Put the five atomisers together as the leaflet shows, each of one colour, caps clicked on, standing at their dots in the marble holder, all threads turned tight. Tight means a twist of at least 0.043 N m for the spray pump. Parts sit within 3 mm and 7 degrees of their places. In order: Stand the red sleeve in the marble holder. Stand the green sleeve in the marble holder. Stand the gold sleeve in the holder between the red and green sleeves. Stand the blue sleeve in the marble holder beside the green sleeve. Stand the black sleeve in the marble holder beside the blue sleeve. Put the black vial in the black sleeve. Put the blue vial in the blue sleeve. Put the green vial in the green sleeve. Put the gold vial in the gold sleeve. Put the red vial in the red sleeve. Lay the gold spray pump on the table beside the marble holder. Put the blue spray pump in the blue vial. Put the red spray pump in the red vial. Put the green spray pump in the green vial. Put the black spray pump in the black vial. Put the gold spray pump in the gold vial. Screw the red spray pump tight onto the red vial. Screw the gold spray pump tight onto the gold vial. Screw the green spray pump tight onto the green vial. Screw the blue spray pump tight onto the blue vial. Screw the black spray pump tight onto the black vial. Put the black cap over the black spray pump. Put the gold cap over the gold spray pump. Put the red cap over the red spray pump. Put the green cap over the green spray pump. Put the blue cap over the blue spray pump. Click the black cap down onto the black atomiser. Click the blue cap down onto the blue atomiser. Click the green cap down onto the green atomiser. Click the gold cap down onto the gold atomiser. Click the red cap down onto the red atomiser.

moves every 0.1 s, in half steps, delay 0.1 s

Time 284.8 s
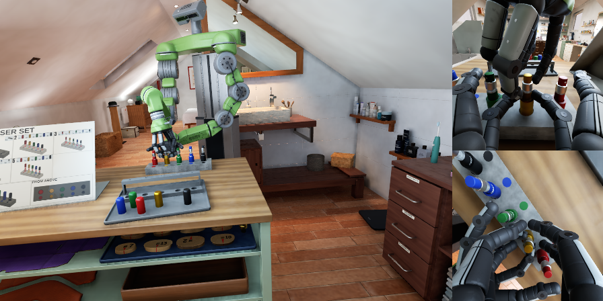C514 R429565528519598488447500415000t518492646i518508647m482525648r482475647e416532607 L426568532505500400400500495126t518576646i518426647m482487648r482512648e494544609

hold
R500498502
hold
hold
R502498504498476500500
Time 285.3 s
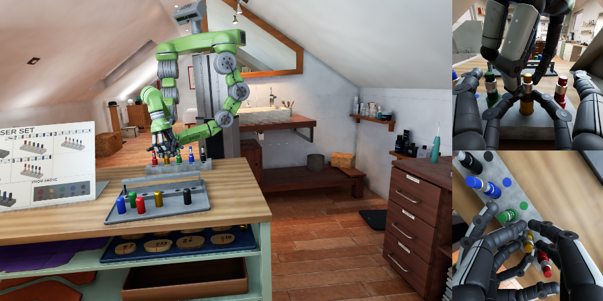C514 R429565528519598488448500415000t518492646i518508647m482520647r482480647e416532607 L426568532505500400400500495126t518576646i518426647m482487648r482512648e494544609

R502498508498448498500
R502498510500424500500
R502498512500404500500
R500498514500396500500
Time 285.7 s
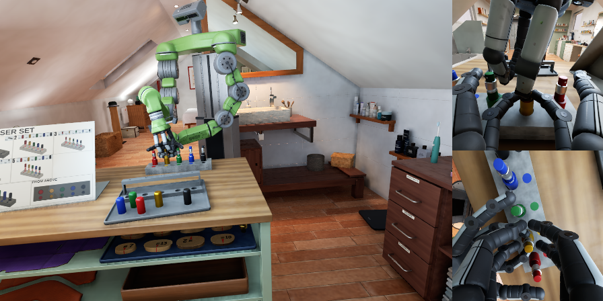C514 R430565530523597499499500400000t518492646i518508647m482520647r482480647e415528604 L426568532505500400400500495126t518576646i518426647m482487648r482512648e494544609

R496498514500394500500
R494498512500394500500
R494498512498394500500
R492498510498394500500
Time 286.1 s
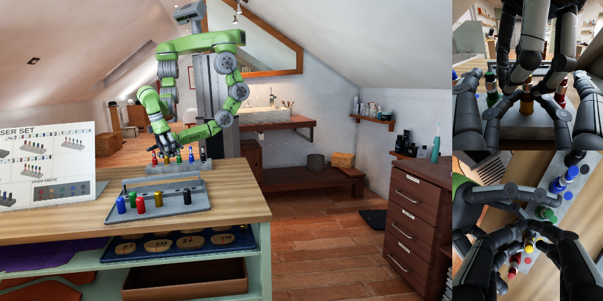C514 R429565533517597515571499429000t518492646i518508647m482520647r482480647e416518599 L426568532505500400400500495126t518576646i518426647m482487648r482512648e494544609

R490498508500394502500
R488498506500394502500
R490498504498394500500
R488498502498394500500e516458502 Le498502500
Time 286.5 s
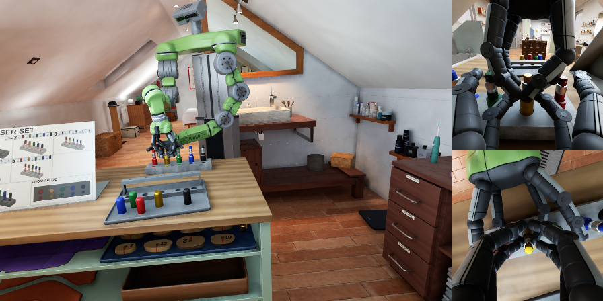C514 R426565534502598522600500491000t518492646i518508647m482520647r482480647e418510597 L426568532505500400400500495126t518576646i518426647m482487648r482512648e494544609

R488498500500394502500e516464506 Le500504500
R490498496500396502500e514486510 Le500504500
R492500494500396502500 L500500502
R494500492498394500500e509514524
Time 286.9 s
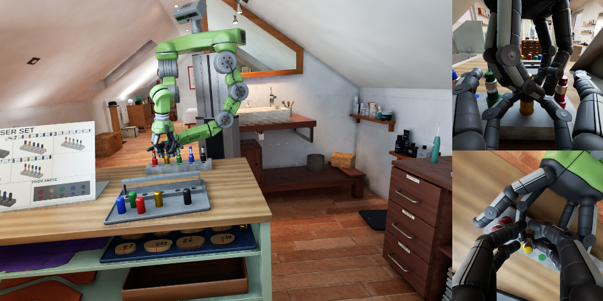C514 R423565533486598517576500565000t518492646i518508647m482520647r482480647e422504598 L426568532505500400400500495126t518576646i518426647m482487648r482512648e494544609

R494498492498394500500e505520530
R496498492500396502500
R498498490500396502500
R500500490500394500500
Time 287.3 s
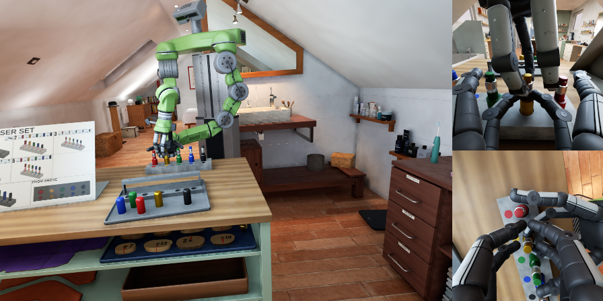C514 R422565530478597499497500600000t518492646i518508647m482520647r482480647e423508606 L426568532505500400400500495126t518576646i518426647m482487648r482512648e494545609

R504498492500394500500
R506498492498396500500
R508498492498396500500
R508500494500394500500
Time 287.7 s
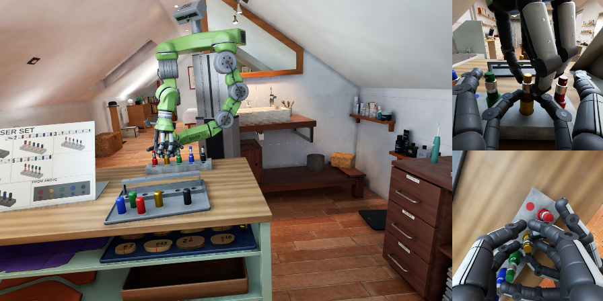C514 R423565527485597483426501567000t518492646i518508647m482520647r482480647e421510614 L426568532505500400400500495126t518576646i518426647m482487648r482512648e494545609

R510498496500394500500
R512498500500394500500
R512498502498396500500
R512500504498396500500
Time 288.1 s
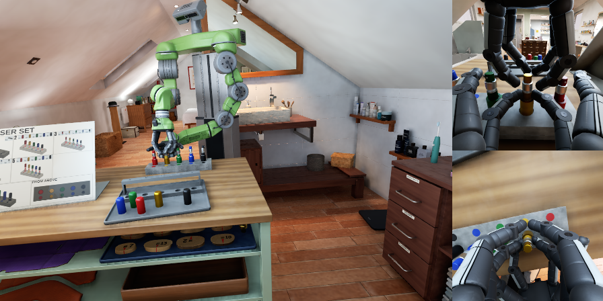C514 R426565526500597477400500504000t518492646i518508647m482520647r482480647e419510616 L426568532505500400400500495126t518576646i518426647m482487648r482512648e494545609

R510500504500398500500
R510498506500414500500
R506498506500436500500
R504498504500464500500
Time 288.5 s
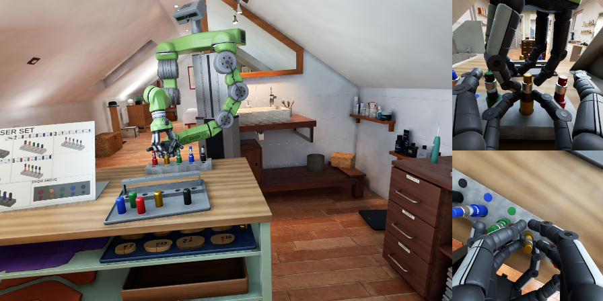C514 R428565527515597483423500436000t518492646i518508647m482520647r482480647e416507615 L426568532505500400400500495126t518576646i518426647m482487648r482512648e494545609

hold
hold
hold
Rm500485498r500515498
hold
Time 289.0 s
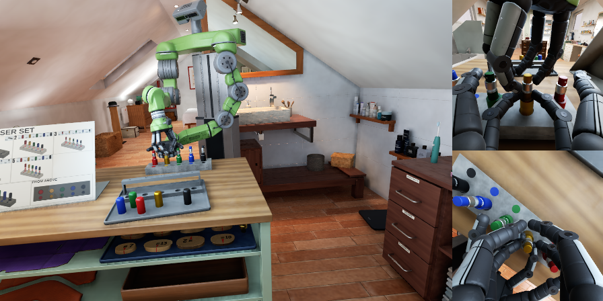C514 R429565527516597483427500432000t518492646i518508647m482520647r482481647e416507614 L426568532505500400400500495126t518576646i518426647m482487648r482512648e494545609

Rm500486497
Rm500483495r500517495
Rm500482494r500518494
hold
hold
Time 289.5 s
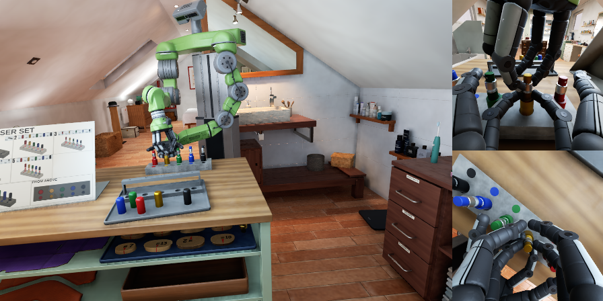C514 R429565527516597483427500432000t518492646i518508647m482514648r482486648e416507614 L426568532505500400400500495126t518576646i518426647m482487648r482512648e494545609

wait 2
R498502500498524500500
R496502498498552500500
R492502498500576500500
R490502498500596500500
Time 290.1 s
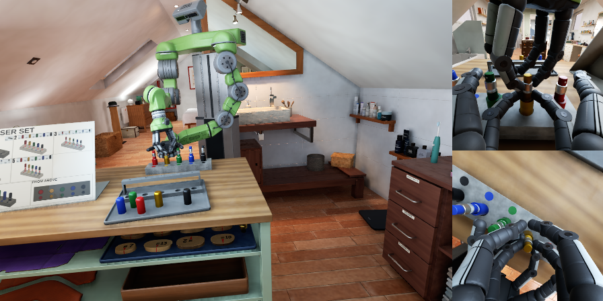C514 R428565526513597480416500446000t518492646i518508647m482513648r482486648e416508616 L426568532505500400400500495126t518576646i518426647m482487648r482512648e494545609

R488502500500606500500
R488502500500608500500
R490502504500608500500
R490502506500606500500
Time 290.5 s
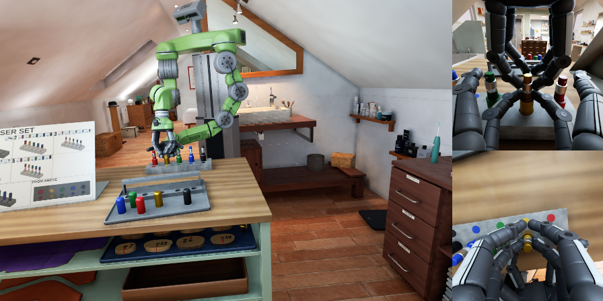C514 R425565526494597478404501528000t518492646i518508647m482513648r482486648e420511615 L426568532505500400400500495126t518576646i518426647m482487648r482512648e494545609

R490502508500606500500
R490502510500608500500
R494502512500608500500
R496502514500608500500
